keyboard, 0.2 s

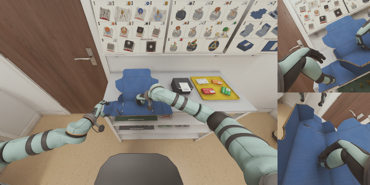R 10 535 352, 0 100 0, -83 0 56, 2, tips 13 32 104, 18 46 105, 3 47 105. L -183 486 282, 36 83 43, 12 41 -90, 54, tips 12 -6 105, 18 -74 106, 3 -71 106. Base. Head 0 45. Camera 549, 0 76 65, 100 0 0

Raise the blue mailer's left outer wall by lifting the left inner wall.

R> z2 L> a13 f2 s3 i4 q4 j6 z6
